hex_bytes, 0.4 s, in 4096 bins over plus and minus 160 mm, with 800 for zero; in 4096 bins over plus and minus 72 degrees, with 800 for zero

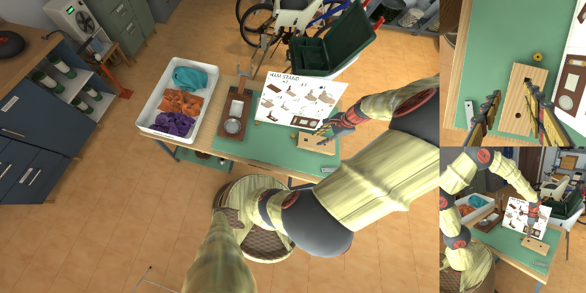R 529 710 322, -1 100 1, -1 -1 100, 42. Base. Camera 1676, 0 93 36, 100 0 0

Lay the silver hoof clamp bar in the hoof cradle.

5314C2A38800800800AE4800800800
